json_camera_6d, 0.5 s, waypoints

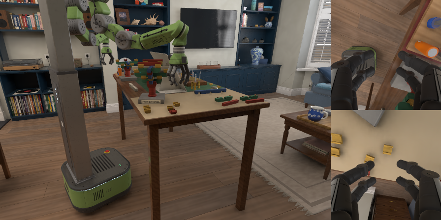R 68 -144 1024, 1 94 33, 83 -19 52, 41, tips 18 -28 147, 18 28 147, -18 29 146, -18 -28 146. L -553 -448 1875, 1 94 33, 78 -21 59, 44, tips 18 30 146, 18 -30 147, -18 -30 146, -18 30 146. Base. Camera 1158, -1 -94 -33
{"right": {"position": [0.068, -0.144, 1.024], "rotation": [-0.555, -0.275, 0.785, 0.832, -0.189, 0.522], "gripper": 0.041, "thumb": [0.018, -0.028, 0.147], "index": [0.018, 0.028, 0.147], "middle": [-0.018, 0.029, 0.146], "ring": [-0.018, -0.028, 0.146]}, "left": {"position": [-0.553, -0.448, 1.875], "rotation": [-0.628, -0.252, 0.736, 0.778, -0.211, 0.592], "gripper": 0.044, "thumb": [0.018, 0.030, 0.146], "index": [0.018, -0.030, 0.147], "middle": [-0.018, -0.030, 0.146], "ring": [-0.018, 0.030, 0.146]}, "base": [0.000, 0.000, 0.000]}

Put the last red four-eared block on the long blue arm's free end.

{"right": {"position": [0.043, -0.028, 0.942], "rotation": [-0.336, -0.306, 0.891, 0.942, -0.118, 0.315], "gripper": 0.040, "thumb": [0.018, -0.028, 0.147], "index": [0.018, 0.028, 0.147], "middle": [-0.018, 0.029, 0.146], "ring": [-0.018, -0.029, 0.147]}, "left": {"position": [-0.553, -0.449, 1.876], "rotation": [-0.628, -0.252, 0.736, 0.778, -0.211, 0.592], "gripper": 0.044, "thumb": [0.018, 0.031, 0.147], "index": [0.018, -0.030, 0.147], "middle": [-0.018, -0.030, 0.146], "ring": [-0.018, 0.030, 0.146]}, "base": [0.000, 0.000, 0.000]}
